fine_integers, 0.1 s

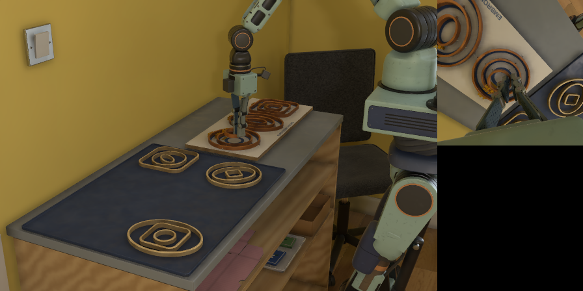R 507 -13 59, 0 0 -100, -86 51 0, 7. Base. Camera -189 1521 693, 41 -83 -38, -89 -45 0
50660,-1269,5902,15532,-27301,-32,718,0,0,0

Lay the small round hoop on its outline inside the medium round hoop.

50546,-1215,5531,15966,-27048,-35,10,-1,-2,0
